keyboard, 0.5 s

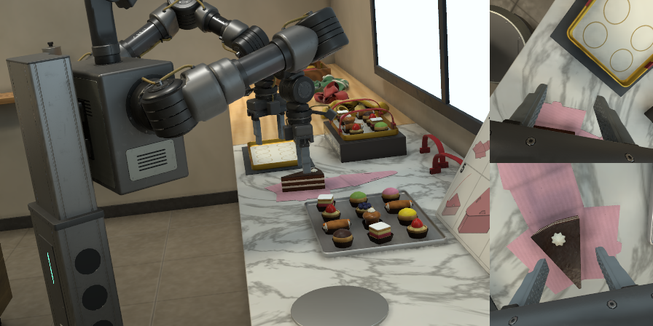R 101 515 1753, 0 100 0, 10 0 -99, 66. L 20 469 1915, -1 100 4, 87 -1 49, 66. Base. Camera 584, -3 27 96, 99 11 0

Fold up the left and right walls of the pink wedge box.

R> a2 r3 s46 e36 l1 L> d13 f31 s24 q1
